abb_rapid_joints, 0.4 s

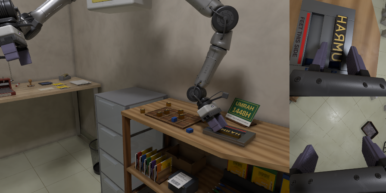R joints 46 21 -59 90 -120 82 -80, 517 -32 1203, 0 35 -94, 72 65 24, 94. L joints -23 53 -59 78 -22 -63 -14, 23 556 906, 15 69 -71, 98 -21 1, 42. Torso joints 716. Camera 889 738 1260, -81 -53 -26, -55 84 0
T_ROB_R: MoveAbsJ [45.6,20.8,-58.9,90.2,-119.7,82.3,-79.6], vmax, fine, tool0;
T_ROB_R: g_MoveTo 94.0;
T_ROB_L: MoveAbsJ [-23.5,53.3,-58.8,78.2,-21.6,-63.2,-13.7], vmax, fine, tool0;
T_ROB_L: g_MoveTo 42.0;
Set_torso [716.1];

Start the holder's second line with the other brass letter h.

T_ROB_R: MoveAbsJ [45.5,20.9,-58.9,90.2,-119.7,82.4,-79.6], vmax, fine, tool0;
T_ROB_L: MoveAbsJ [-26.3,56.7,-58.9,85.0,-22.5,-66.5,-13.2], vmax, fine, tool0;
